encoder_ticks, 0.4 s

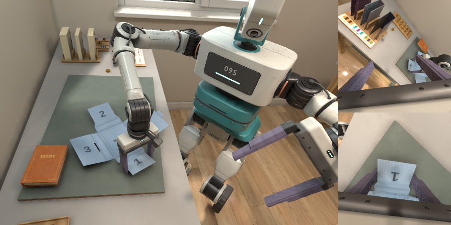R joints 104 22 -115 86 -74 72 -18, 503 -104 829, 0 1 -100, 97 -23 -1, 94. L joints 77 70 -41 114 102 -81 60, 481 239 1092, 50 -50 -71, 8 -79 61, 128. Torso joints 285. Base. Camera 834 210 1504, -62 -40 -67, -62 78 11
3234,2299,743,3025,1202,2868,1842,94,2924,2843,1584,3341,3204,1132,2734,128,285,0,0,2048

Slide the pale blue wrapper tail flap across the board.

3236,2385,718,2977,1209,2878,1954,93,2923,2843,1584,3341,3204,1132,2733,128,285,0,0,2048
